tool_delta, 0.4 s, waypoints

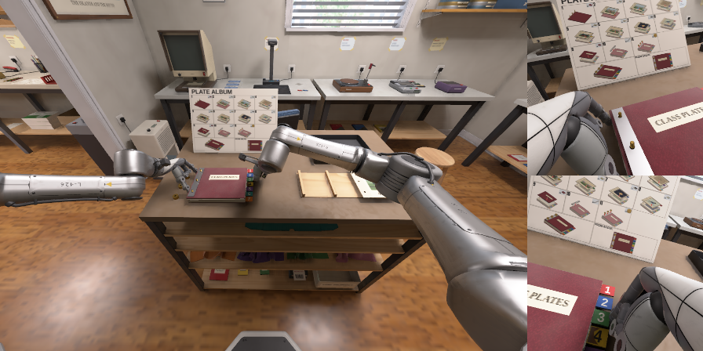R -36 498 523, -33 94 0, 18 6 98, 0, tips 22 48 87, 18 53 135, 7 47 80, -11 44 72. L -282 494 514, 45 89 2, 4 0 -100, 64, tips 10 5 134, 14 -105 135, 6 -47 74, -11 -45 66. Base. Head 0 42. Camera 516, 0 67 74, 100 0 0

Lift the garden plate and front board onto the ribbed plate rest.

R508498491500500499500t500500501i501495498m499500499r500500500 L510501494500501500485t500495501i503503501m500500501r500500500 B500500500 E501500
